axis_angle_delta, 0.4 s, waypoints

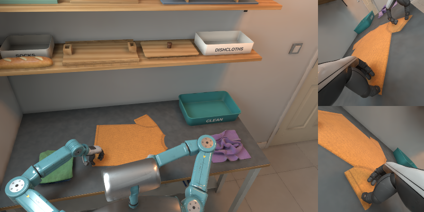R 487 -139 816, 0 0 -100, 94 -35 0, 33, tips 15 22 124, 21 70 125, 4 69 125. L 598 147 816, 0 0 -100, -63 78 0, 30, tips 15 -24 125, 21 -70 125, 4 -69 125. Base. Camera -281 69 1950, 73 -22 -64, -23 -97 7

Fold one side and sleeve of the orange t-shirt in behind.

right position: 0.5 -0.2 -0.3; rotation: -0.70 0.62 -0.35 0.1; gripper: 2.6; thumb: 0.0 0.1 0.0; index: 0.0 -0.6 0.0; middle: 0.0 -0.6 0.0
left position: 0.3 -0.5 -0.4; rotation: 0.44 0.90 0.04 0.4; gripper: 1.7; thumb: 0.0 -0.7 0.0; index: 0.0 0.6 0.0; middle: 0.0 0.7 0.0
base: 0.0 0.0 0.0
